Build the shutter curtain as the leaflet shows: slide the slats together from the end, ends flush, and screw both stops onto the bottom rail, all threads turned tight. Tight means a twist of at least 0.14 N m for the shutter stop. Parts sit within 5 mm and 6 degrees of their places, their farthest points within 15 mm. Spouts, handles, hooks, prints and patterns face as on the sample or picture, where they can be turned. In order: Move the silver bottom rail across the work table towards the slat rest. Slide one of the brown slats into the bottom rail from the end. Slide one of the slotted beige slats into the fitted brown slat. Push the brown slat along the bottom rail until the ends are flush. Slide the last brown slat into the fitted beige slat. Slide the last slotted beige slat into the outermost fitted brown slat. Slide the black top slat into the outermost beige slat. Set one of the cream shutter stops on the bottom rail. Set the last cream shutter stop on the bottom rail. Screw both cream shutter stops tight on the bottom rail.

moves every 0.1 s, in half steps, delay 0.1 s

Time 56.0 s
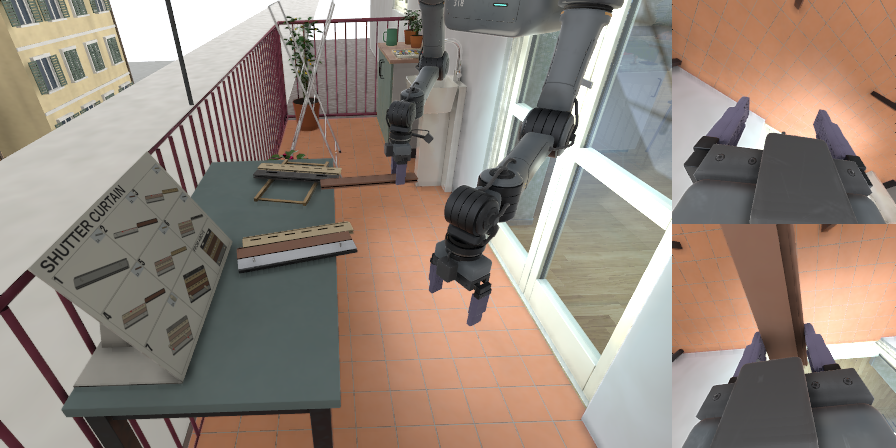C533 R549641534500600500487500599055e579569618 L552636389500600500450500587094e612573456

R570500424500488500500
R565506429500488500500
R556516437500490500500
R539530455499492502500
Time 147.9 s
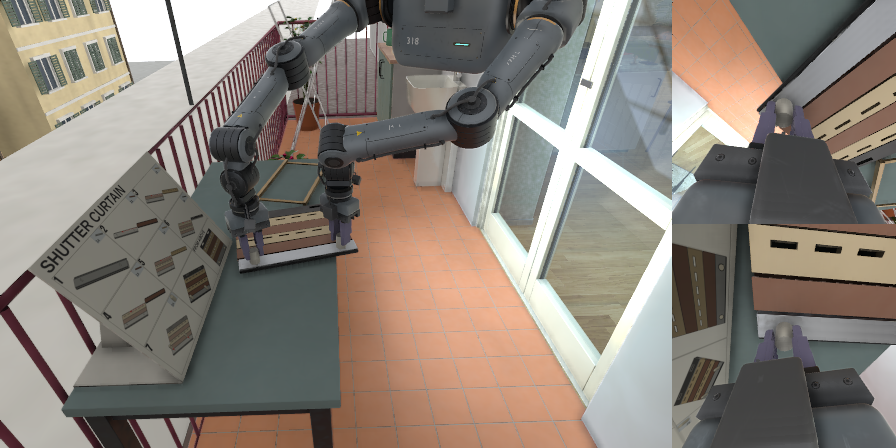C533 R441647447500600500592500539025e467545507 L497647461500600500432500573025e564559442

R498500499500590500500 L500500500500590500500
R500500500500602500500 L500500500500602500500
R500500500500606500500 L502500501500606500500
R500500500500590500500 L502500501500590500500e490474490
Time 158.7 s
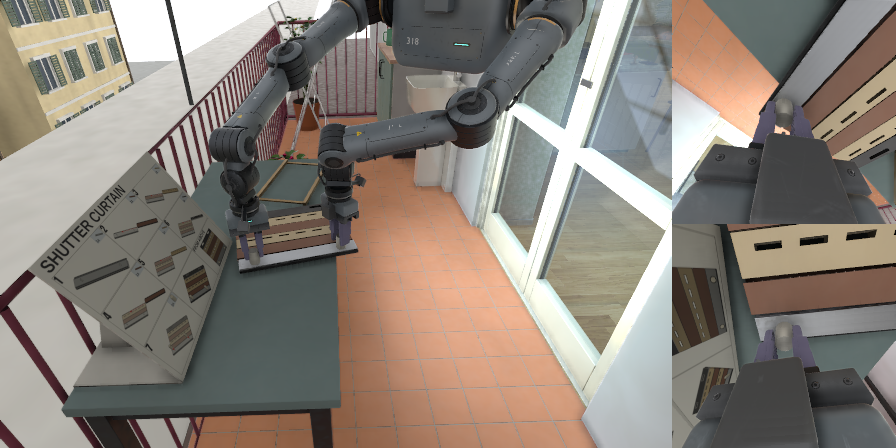C533 R441647447500600500599500517025e468545507 L496647461500600500450500587025e563557441

R500500500500602500500 L502500501500602500500
R499500502500602500500 L502500501500602500500
R499500502500602500500 L502500501500602500500
R498500499500604500500 L502500501501604498500e486470492
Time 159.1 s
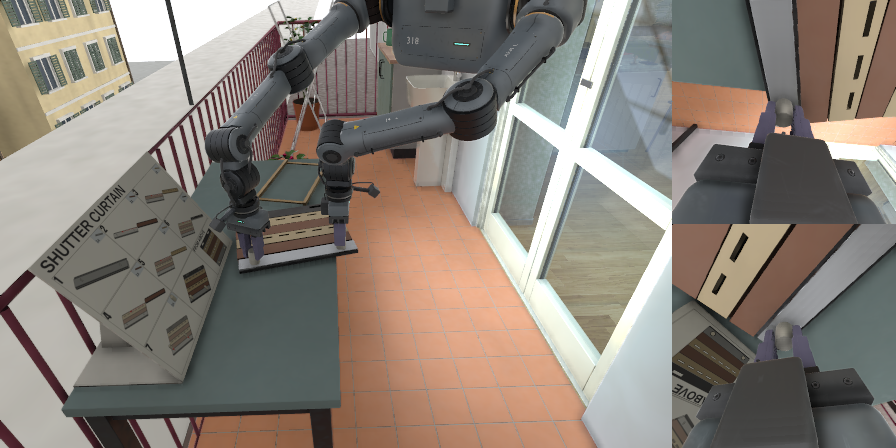C533 R441647447500600500582500443025e468547508 L496647461500600499525501597025e562553439

R498500499500602500500 L502500501501604498500
R500500500500602500500 L502500501500602500500
R500500500500602500500 L502500501500602500500
R500500500500602500500 L500500500500602500500
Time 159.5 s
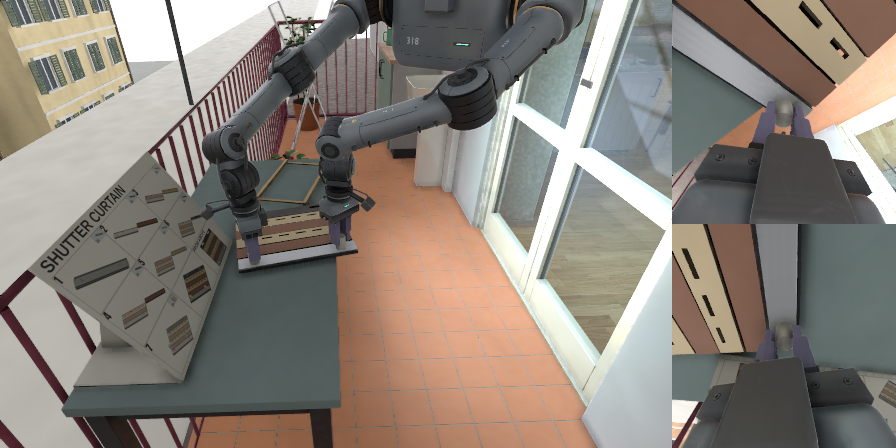C533 R441647447500600500518500402025e469549508 L497647461499600500586501551025e559547438

R500500500500602500500 L500500500500602500500e482466499
R500500500500602500500 L500500500500602500500
R500500500500602500500 L500500500500602500500
R503500499500604500500 L500500500500602500500
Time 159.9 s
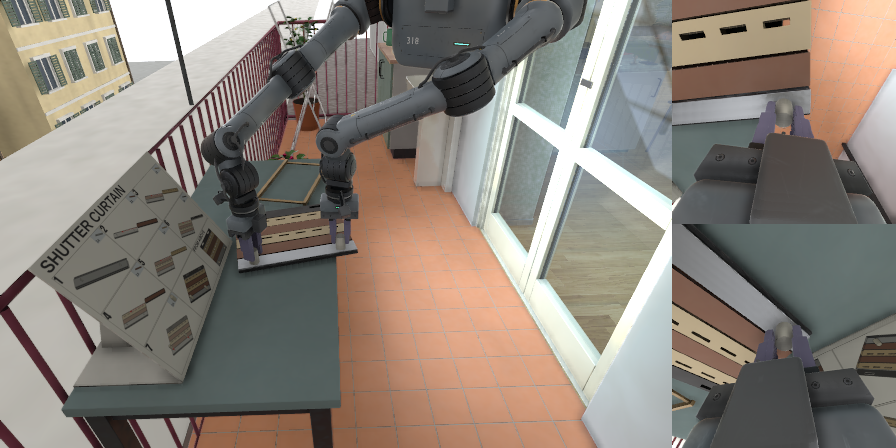C533 R441647447500600500444500417025e469551510 L497647461500600500597500475025e555540438

R502500501500602500500 L499500502500602500500
R503500499500602500500 L497500501500604500500
R503500499500602500500 L498500499499602502500e495494502
R503500499500592500500 L498500499499592502500
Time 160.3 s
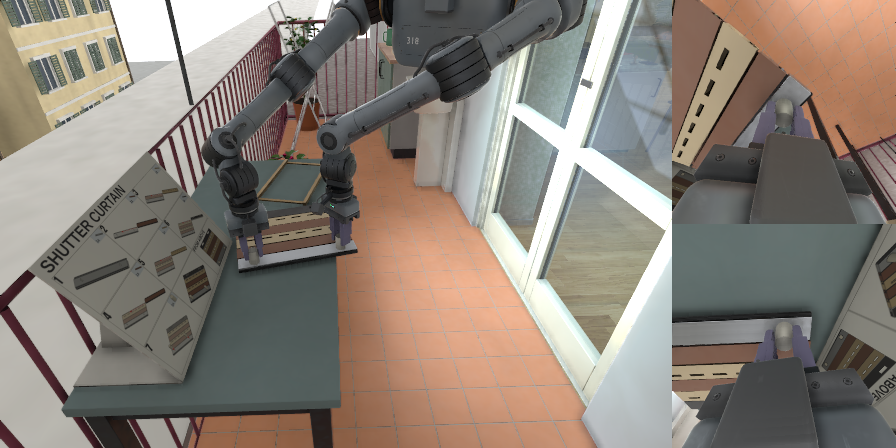C533 R441647447500600500402500482025e468553512 L497647461500600501550500414025e553535438

R503502499500576500500 L498500499499576502500e500500500
R500500500500564500500 L495500502499566502500e502504501
R503500499500560500500 L495500502499560502500e502506501
R503500499500550500500 L495500502499548502500
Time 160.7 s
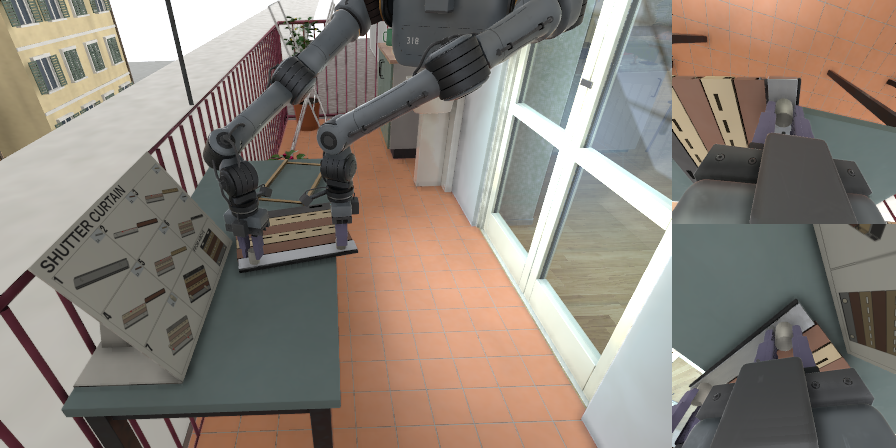C533 R441647447500600500407500537025e469555513 L497647461501600500496500400025e553535439

R504500497500534500500 L496500503500534500500e502502501
R501500498500490500500 L499500502500490500500e503502499
hold
L501500498
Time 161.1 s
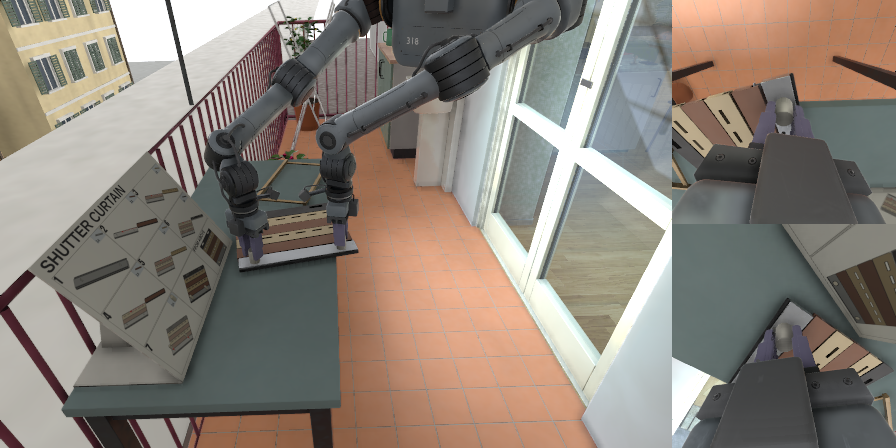C533 R441647447500600501411500546025e469556513 L497647461501600500487500401025e553535439

R499500502
hold
R499500502500502500500 L499500497500502500500
R497500498500512500500 L497500498500512500500
R496500495500518500500 L495500502500520500500e501504503
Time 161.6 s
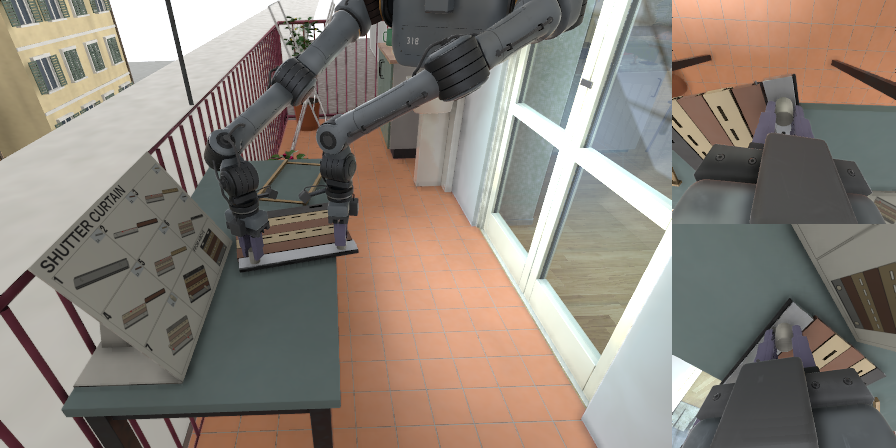C533 R440647448500600501412499547025e469556513 L497647461501600499485500401025e553535439

R497500496500520500500 L495500504500520500500
R499500497500516500500 L495500504500516500500
R498500495498512499500 L497500505502512501500
R501500494498510499500 L497500505502510501500
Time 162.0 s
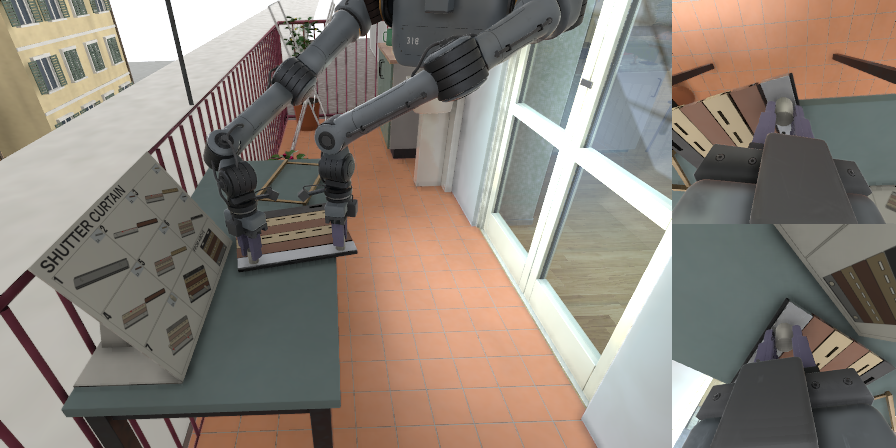C533 R439647448500600501418499557025e469555512 L496647460501600499475499403025e552535439

hold
L499500506
hold
hold
R501500494498498499500 L499500506502498501500
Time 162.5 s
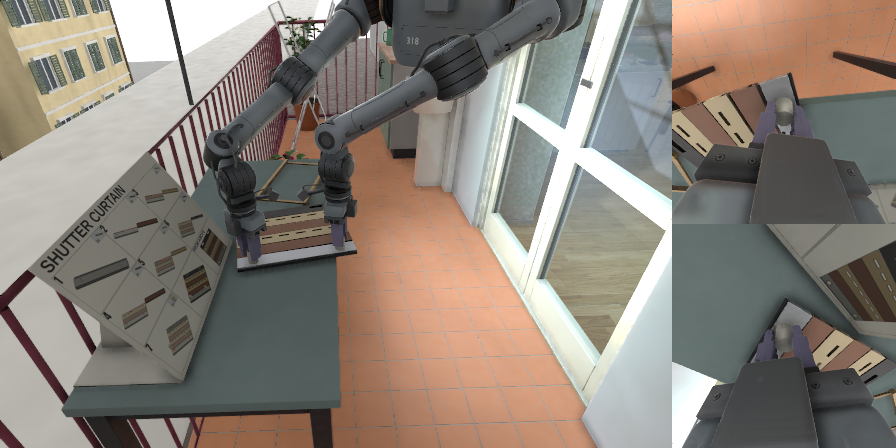C533 R439647448500600501419499559025e469555512 L496647460501600499473499404025e552535440

R501500494498492499500 L499500506502492501500
R499500497498490499500 L499500502502490501500
R497500501498492499500 L501500498502490501500
R497500501498492499500
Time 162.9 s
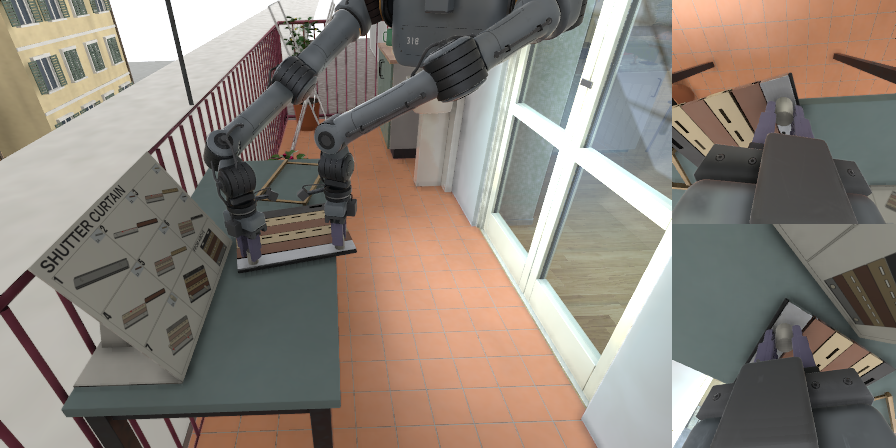C533 R439647447500600501416499554025e469554511 L496647461500600499479500402025e553536439

L501500498501496498500
hold
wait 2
R500500500500502500500 L502500501500502500500
R500500500500504500500 L502500501500504500500
